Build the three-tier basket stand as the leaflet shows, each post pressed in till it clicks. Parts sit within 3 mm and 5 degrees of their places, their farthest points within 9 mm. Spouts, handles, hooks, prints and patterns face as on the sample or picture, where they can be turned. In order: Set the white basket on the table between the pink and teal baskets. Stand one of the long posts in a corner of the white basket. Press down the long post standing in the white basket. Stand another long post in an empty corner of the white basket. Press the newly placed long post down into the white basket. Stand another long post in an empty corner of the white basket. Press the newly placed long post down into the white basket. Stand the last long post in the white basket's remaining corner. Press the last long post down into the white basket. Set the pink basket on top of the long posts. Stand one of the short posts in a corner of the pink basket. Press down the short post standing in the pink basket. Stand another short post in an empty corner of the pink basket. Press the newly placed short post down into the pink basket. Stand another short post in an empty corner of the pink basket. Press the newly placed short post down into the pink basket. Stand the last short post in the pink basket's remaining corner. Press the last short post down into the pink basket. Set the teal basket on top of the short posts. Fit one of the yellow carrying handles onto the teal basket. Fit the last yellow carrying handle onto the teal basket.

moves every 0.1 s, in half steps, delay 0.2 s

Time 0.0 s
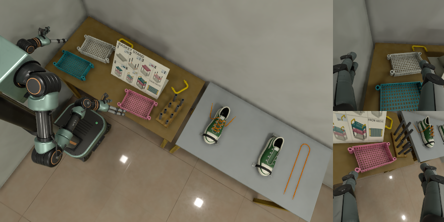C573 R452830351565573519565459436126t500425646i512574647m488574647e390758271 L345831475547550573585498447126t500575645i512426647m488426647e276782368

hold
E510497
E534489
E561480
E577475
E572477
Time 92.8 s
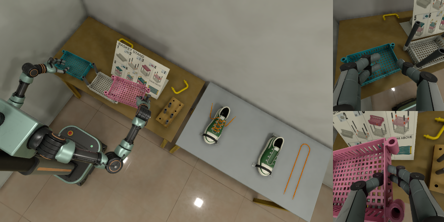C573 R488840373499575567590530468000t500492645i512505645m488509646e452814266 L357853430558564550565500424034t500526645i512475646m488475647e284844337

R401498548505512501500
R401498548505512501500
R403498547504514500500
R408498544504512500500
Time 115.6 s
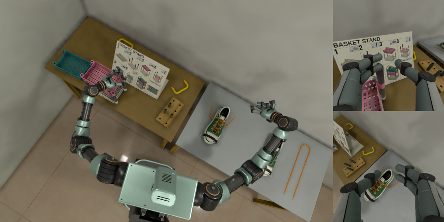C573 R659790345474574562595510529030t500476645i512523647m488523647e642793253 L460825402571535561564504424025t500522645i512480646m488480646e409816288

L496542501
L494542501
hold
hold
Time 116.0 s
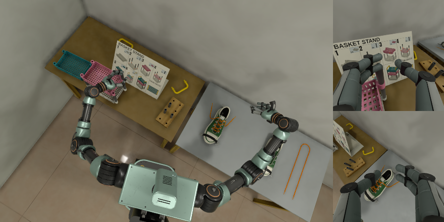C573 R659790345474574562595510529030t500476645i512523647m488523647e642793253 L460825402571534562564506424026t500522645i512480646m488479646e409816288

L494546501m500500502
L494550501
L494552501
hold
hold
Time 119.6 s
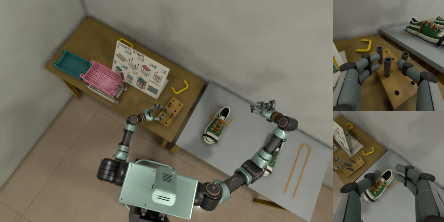C573 R659791346474574562595510529030t500476645i512523647m488523647e642793253 L527873359586531540542500409034t500526645i512475646m488475647e457844259

hold
L505508503
L514520505
L518526506
L516526506
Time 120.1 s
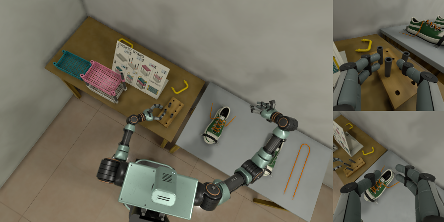C573 R659790346474574562595510528030t500476645i512523647m488523647e642793253 L528875360586531540542500409034t500526645i512475646m488475647e459843260

L514522507
L514518505
L507510502
hold
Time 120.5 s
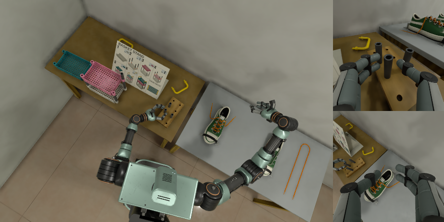C573 R659791346474574562595510528030t500476645i512523647m488523647e642793253 L532880361586531540542500409034t500526645i512475646m488475647e462843263

hold
Lt500497501i500504501m500505500
Lt500496501
Lt500496500i500505500m500506500
Lt500494500i500506500m500506500
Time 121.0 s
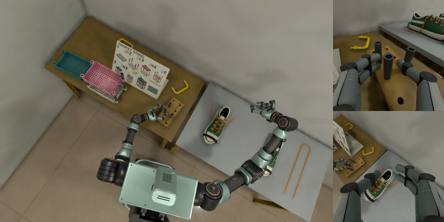C573 R659791346474574562595510529030t500476645i512523647m488523647e642793253 L532881361586531540542500409029t500524646i512477647m488478647e462843263

Lt500494500i500506500m500506500
Lt500495500i500506500m500506500
Lt500494500i500506500m500506500
Lt500500499i500506499m500501499
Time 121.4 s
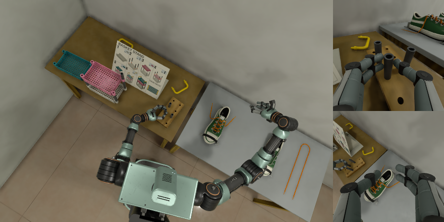C573 R659791346474574562595510529030t500476645i512523647m488523647e642793253 L532881361586531540542500409017t500518646i512484647m488484647e462843263

Lt500493497i500505498m500506498
Lt500481491i500513494m500515494
Lt500470485i500520490m500523490
Lt500469483i500523489m500525488
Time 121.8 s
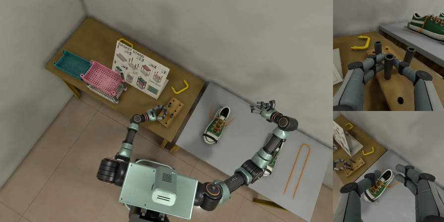C573 R659791346474574562595510529030t500476645i512523647m488523647e642793253 L532881361586531540542500409014t500517645i512486647m488485647e462843263

Li500523489
hold
hold
L498476499
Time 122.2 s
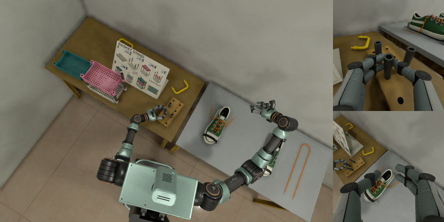C573 R659791346474574562595510529030t500476645i512523647m488523647e642793253 L532881361586531540542500409013t500515645i512486646m488485647e462843263

L494454500
L483444506500504500500
L469442516499508502500
L445438528497514503500
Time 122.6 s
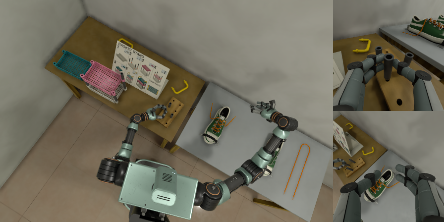C573 R659791346474574562595510529030t500476645i512523647m488523647e642793253 L531873362587531539541500409013t500515645i512486646m488485647e461843263

L424436536495516503500
L414438536495516505500
L409440531495516505500
L406440528495512503500
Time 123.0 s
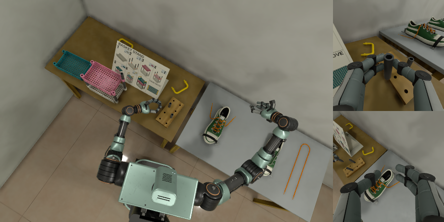C573 R659791346474574562595510529030t500476645i512523647m488523647e642793253 L516860369589536528531498405013t500515645i512486646m488485647e447840274

L405442524496510501500
L406448520498508500500
L402450519500508502500
L403454514500506500500
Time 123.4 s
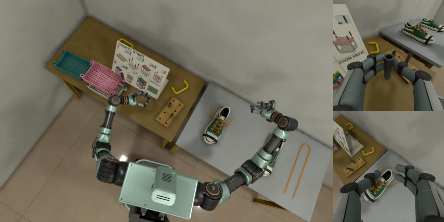C573 R659790346474574562595510529030t500476645i512523647m488523647e642793253 L496848374590538520523496403013t500515645i512486646m488485647e429831284

L400452513500504500500
L400456511502504500500
L400458511
L399460509503502497500
